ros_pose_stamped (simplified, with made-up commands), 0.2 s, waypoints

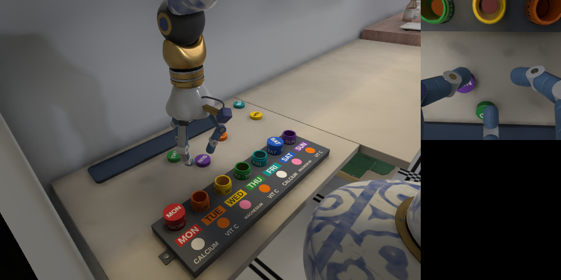R 483 81 78, 0 0 -100, 50 86 0, 47, tips 0 -32 147, 27 16 147, -28 16 147. Base. Camera 132 347 395, 62 -55 -56, -69 -72 -5
pose: {position: {x: 0.4829, y: 0.0814, z: 0.0777}, orientation: {x: 0.260, y: 0.966, z: 0.001, w: 0.001}}
gripper: {position: 0.0475}
thumb: {thumb_x: 0.0000, thumb_y: -0.0317, thumb_z: 0.1468}
index: {index_x: 0.0273, index_y: 0.0159, index_z: 0.1466}
middle: {middle_x: -0.0275, middle_y: 0.0161, middle_z: 0.1468}
base: {forward: 0.0000, left: 0.0000, turn_left: 0.000}

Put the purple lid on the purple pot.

pose: {position: {x: 0.5056, y: 0.0471, z: 0.0584}, orientation: {x: 0.261, y: 0.965, z: 0.000, w: 0.003}}
gripper: {position: 0.0469}
index: {index_x: 0.0271, index_y: 0.0159, index_z: 0.1467}
middle: {middle_x: -0.0276, middle_y: 0.0160, middle_z: 0.1469}
base: {forward: -0.0001, left: -0.0002, turn_left: 0.000}
